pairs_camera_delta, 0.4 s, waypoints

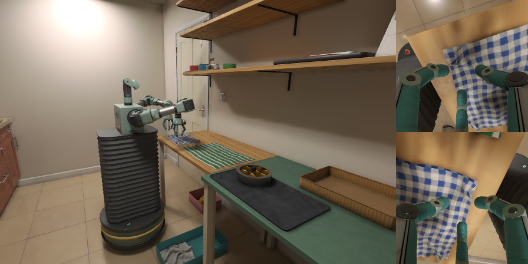R -175 21 1826, -1 97 24, -97 6 -25, 46, tips 0 -31 146, 26 15 146, -27 16 146. L -294 -36 2059, -1 97 24, 72 -16 68, 46, tips 0 31 146, 27 -15 147, -27 -16 147. Base. Camera 546, 1 -97 -24

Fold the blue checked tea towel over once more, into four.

R: position x=-26 y=-8 z=+47 rotation rx=-0.5 ry=+7.5 rz=+2.0 grip=+1 thumb thumb_x=+0 thumb_y=+0 thumb_z=+0 index index_x=+0 index_y=+0 index_z=+0 middle middle_x=+0 middle_y=+0 middle_z=+0 | L: position x=+126 y=-3 z=+23 rotation rx=-0.4 ry=+25.0 rz=+6.0 grip=+1 thumb thumb_x=+0 thumb_y=+0 thumb_z=+0 index index_x=+0 index_y=+0 index_z=+0 middle middle_x=+0 middle_y=+0 middle_z=+0 | base forward=+0 left=+0 turn_left=+0.0
